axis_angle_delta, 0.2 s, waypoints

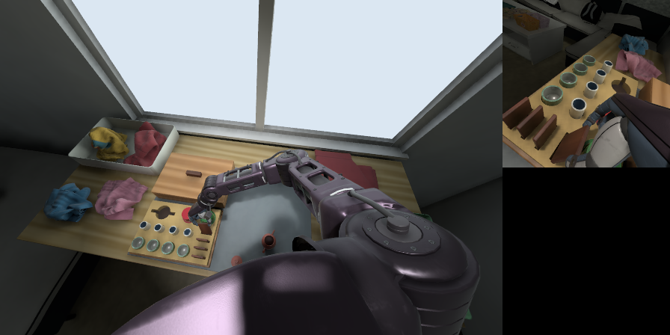R 340 94 839, -41 -2 -91, 40 90 -20, 26, tips 13 11 104, 13 63 106, 5 37 53, -9 36 47, -18 35 43. Base. Head -21 57. Camera 116 -26 1509, 50 -19 -84, -35 -94 0

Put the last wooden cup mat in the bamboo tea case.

position: -1.0 0.7 0.2; rotation: -0.49 -0.87 0.00 11.1; gripper: 1.1; thumb: 0.0 1.4 -0.2; index: 0.1 -1.4 -0.3; middle: 0.0 0.0 0.1; ring: 0.1 -0.1 0.1; little: 0.0 0.0 0.0
base: 0.0 0.0 0.0
head: 0.1 0.0
